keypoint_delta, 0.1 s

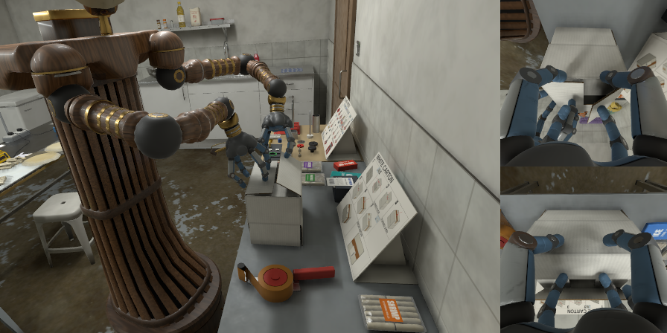R -23 559 1084, 35 94 -5, 76 -25 60, 104, tips 0 -62 179, 62 0 179, 0 62 179, -63 -1 179. L 72 533 1197, -7 86 -51, 79 35 50, 90, tips 0 55 179, 56 0 179, 0 -55 179, -57 0 179. Base. Camera 1544, -3 43 90, 100 7 0

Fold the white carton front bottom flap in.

R490469485505496516475513492t500512500i488500500m500488500r512501500 L495533492499501503499501502t500500500i500500500m500500500r502500500
